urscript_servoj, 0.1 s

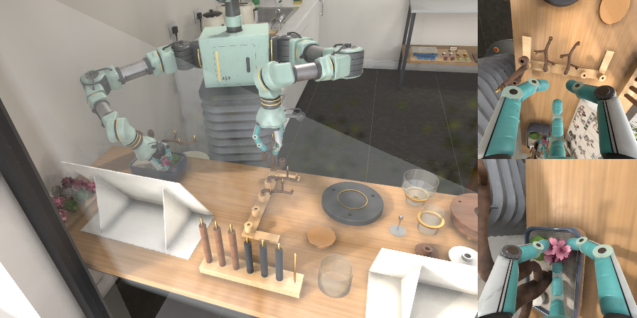R joints 82 64 -100 102 -89 90 -127, 374 -280 822, -34 45 -83, 55 -63 -56, 32, tips 0 -22 146, 22 12 146, -21 12 146. L joints 99 31 -91 98 -119 113 52, 504 133 960, 0 0 -100, 92 38 0, 33, tips 0 24 146, 21 -12 147, -22 -12 147. Torso joints 306. Base. Camera 1454 130 1577, -82 -9 -57, -6 100 -8
servoj([1.4344, 1.1160, -1.7424, 1.7858, -1.5479, 1.5705, -2.2125]) # right
rq_move(197) # right
set_thumb([0.000, -0.022, 0.146]) # right
set_index([0.022, 0.012, 0.146]) # right
set_middle([-0.021, 0.012, 0.146]) # right
servoj([1.7274, 0.5387, -1.5837, 1.7079, -2.0784, 1.9786, 0.9148]) # left
rq_move(195) # left
set_thumb([0.000, 0.024, 0.146]) # left
set_index([0.021, -0.012, 0.147]) # left
set_middle([-0.022, -0.012, 0.147]) # left
set_torso([0.306])
set_base([0.000, 0.000, 0.0000])

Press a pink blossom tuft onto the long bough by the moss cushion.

servoj([1.4630, 1.1076, -1.7399, 1.7483, -1.5446, 1.6187, -2.2481]) # right
rq_move(225) # right
set_thumb([0.000, -0.015, 0.143]) # right
set_index([0.010, 0.006, 0.141]) # right
set_middle([-0.009, 0.006, 0.141]) # right
set_index([0.021, -0.013, 0.147]) # left
set_middle([-0.021, -0.013, 0.146]) # left
set_base([0.000, 0.000, -0.0005])
